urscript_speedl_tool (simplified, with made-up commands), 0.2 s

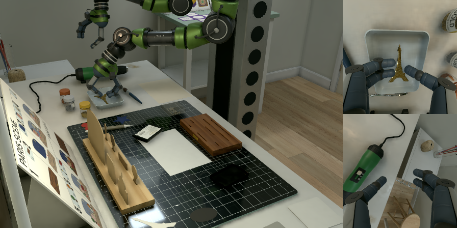R -364 477 1565, -53 85 -3, -74 -44 51, 57, tips 0 -38 145, 12 36 146, -12 36 146. L -253 612 1277, -10 99 -4, -92 -11 -38, 16, tips 0 17 129, 12 -17 131, -12 -16 131. Base. Camera 634, 0 47 88, 100 0 0

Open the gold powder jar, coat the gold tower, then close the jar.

right: speedl(in_tool([0.000, 0.000, 0.000, 0.00, 0.00, 0.00]), a=5)
right: rq_move(139)
right: set_thumb([0.000, 0.000, 0.000])
right: set_index([0.000, 0.000, 0.000])
right: set_middle([0.000, 0.000, 0.000])
left: speedl(in_tool([0.001, 0.008, -0.108, 0.00, 0.00, 0.00]), a=5)
left: rq_move(223)
left: set_thumb([0.000, 0.000, 0.000])
left: set_index([0.000, 0.006, -0.005])
left: set_middle([0.000, 0.000, 0.000])
set_base([0.000, 0.000, 0.00])
